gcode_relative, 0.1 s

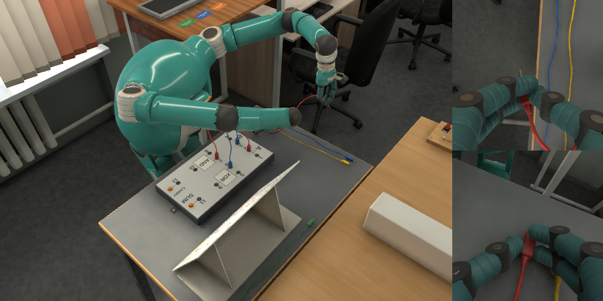R 309 157 19, -78 15 -61, -9 93 35, 6, tips 0 -13 145, 12 9 146, -12 12 147. L 568 248 186, 11 6 -99, -17 -98 -8, 0, tips 0 9 145, 12 1 143, -12 -12 147. Base. Camera 951 -895 1109, -43 56 -71, 82 56 -5

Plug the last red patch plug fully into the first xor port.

T1 G91 G1 X0.0 Y0.0 Z0.0 A0.0 B0.0 C0.0 S7.1
T1 M100 (index) 0.0 -1.2 0.0
